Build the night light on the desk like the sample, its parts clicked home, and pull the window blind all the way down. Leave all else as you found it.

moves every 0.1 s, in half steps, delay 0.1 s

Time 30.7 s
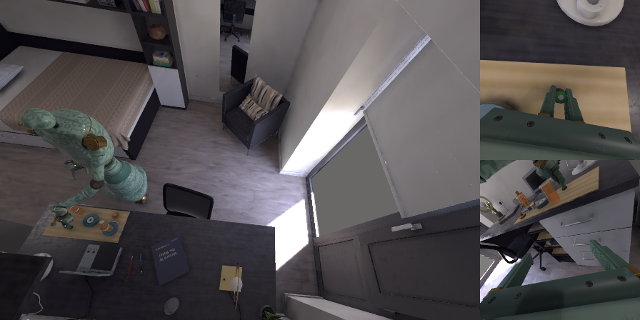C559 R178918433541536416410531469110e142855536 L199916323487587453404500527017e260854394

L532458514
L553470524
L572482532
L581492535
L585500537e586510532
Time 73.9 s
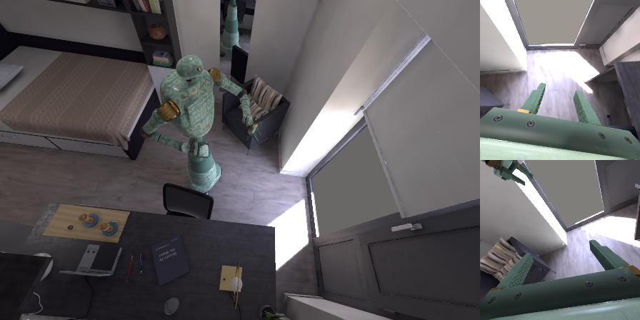C559 R466843476592536513501531405110e357784472 L574817498556579475460500408055e534771584

B534517533
B533517532
B531515530
B529514528
B527513526
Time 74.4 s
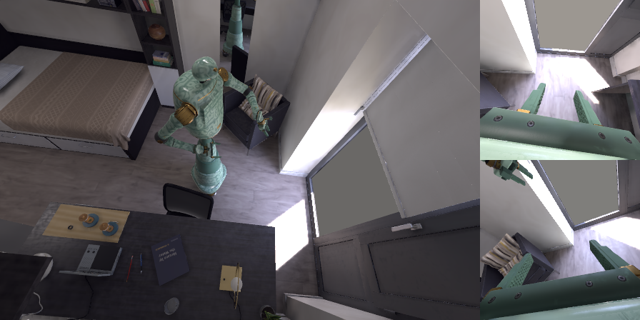C559 R495843480590536525514531406110e384784461 L599817516559579483473500404055e546771594

B525512524
B522511521
B519509518
B516507515
B512506511
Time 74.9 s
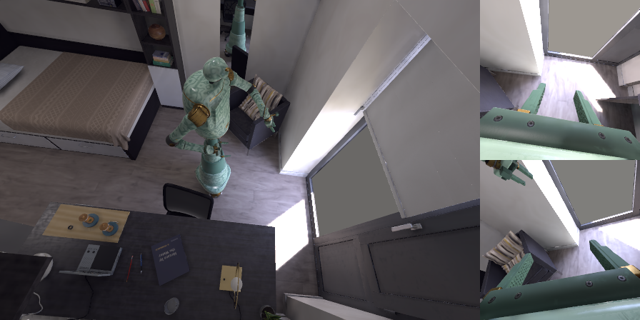C559 R512843484587536532521531407110e404784456 L612817528560579488481500402055e554771602

B508504508
B504502505
B502500502
B503499502
B506496505
